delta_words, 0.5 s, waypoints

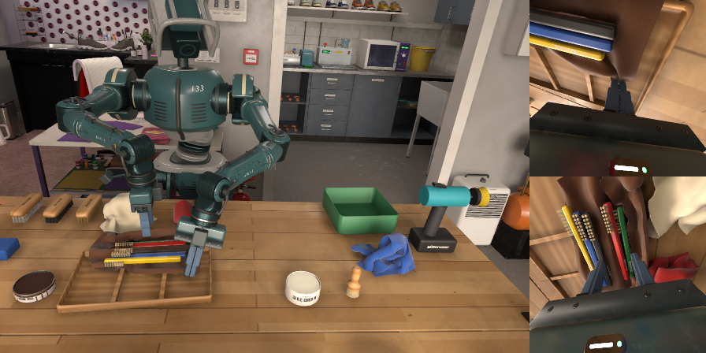R -269 523 784, 3 100 1, -18 -1 98, 46. L -144 578 685, -22 93 -30, 97 24 3, 1. Base. Camera 604, 2 43 90, 100 -6 0

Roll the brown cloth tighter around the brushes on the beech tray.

R right 1 down 24 away 11 tipnear 14 tipright 2 close 11 L right 0 close 1 B500500500
